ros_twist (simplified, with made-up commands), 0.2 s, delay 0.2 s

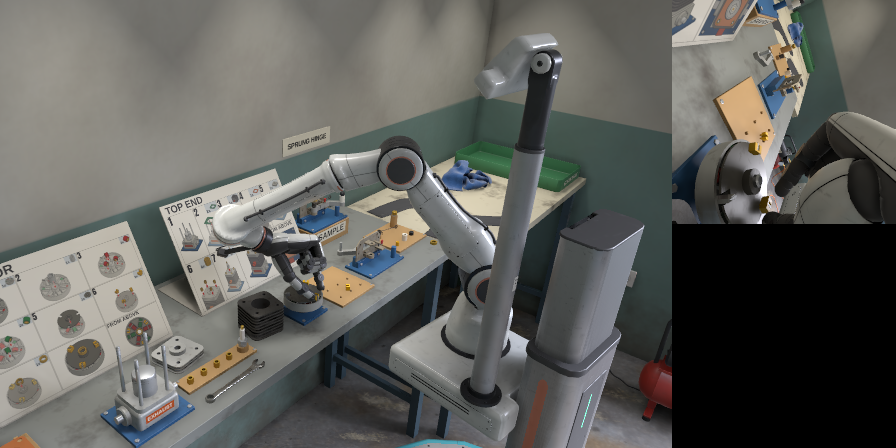R 410 231 89, -53 -25 -81, 24 -96 14, 10, tips 22 45 177, 23 88 178, 9 64 89, -14 61 80, -33 60 72. Base. Camera -522 1084 875, 64 -63 -43, -68 -73 5

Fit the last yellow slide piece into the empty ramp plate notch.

twist: {linear: {x: 0.015, y: -0.072, z: -0.004}, angular: {x: 0.41, y: 0.04, z: -0.99}}
gripper: {position: 0.009}
thumb: {thumb_x: -0.006, thumb_y: 0.000, thumb_z: 0.000}
index: {index_x: 0.000, index_y: 0.000, index_z: 0.000}
middle: {middle_x: 0.000, middle_y: -0.006, middle_z: 0.026}
ring: {ring_x: -0.005, ring_y: -0.004, ring_z: 0.026}
little: {little_x: 0.001, little_y: 0.001, little_z: 0.004}
cmd_vel: {linear: {x: 0.000, y: 0.000}, angular: {z: 0.00}}
